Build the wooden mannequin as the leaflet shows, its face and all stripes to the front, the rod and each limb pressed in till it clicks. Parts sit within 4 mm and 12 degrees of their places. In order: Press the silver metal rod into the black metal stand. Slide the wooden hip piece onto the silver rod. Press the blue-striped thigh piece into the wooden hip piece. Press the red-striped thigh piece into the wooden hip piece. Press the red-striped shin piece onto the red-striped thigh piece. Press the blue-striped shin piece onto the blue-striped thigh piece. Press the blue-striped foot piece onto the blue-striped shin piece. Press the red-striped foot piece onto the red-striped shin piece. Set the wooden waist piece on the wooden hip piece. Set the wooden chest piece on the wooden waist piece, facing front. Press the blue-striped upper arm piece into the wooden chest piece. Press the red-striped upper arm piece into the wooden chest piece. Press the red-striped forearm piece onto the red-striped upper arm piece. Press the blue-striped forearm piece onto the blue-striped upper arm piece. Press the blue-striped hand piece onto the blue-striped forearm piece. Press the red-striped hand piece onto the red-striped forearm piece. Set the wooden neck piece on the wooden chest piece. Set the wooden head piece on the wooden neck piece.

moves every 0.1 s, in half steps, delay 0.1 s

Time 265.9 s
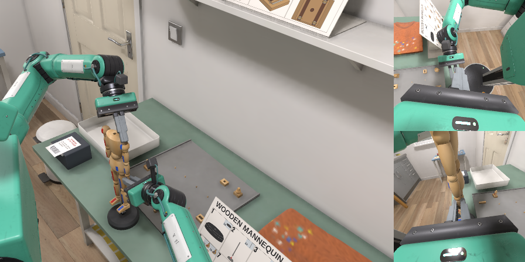C536 R453698454436534569573499568007e517681327 L456658451528571435408501461000e370651538

R498488496 L497510499
R498488496
hold
L498512496
hold
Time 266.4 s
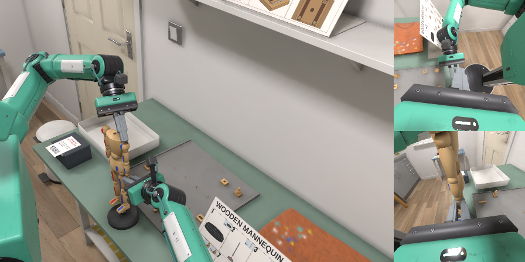C536 R453697454436535569573499568007e517680328 L456658451528570435408501461000e370651538

L497510495
R501494497 L497502495
R501498497 L498494496
R500502496 L498484496
R497508495 L498476496
L498480496
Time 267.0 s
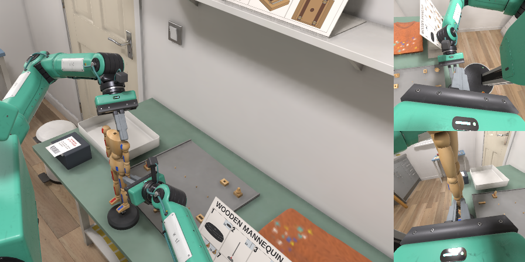C536 R454697455436534569573499568007e517681327 L456656451528571435408501461000e371650538

hold
hold
hold
R498498496 L498498496
R498496496
R498496496
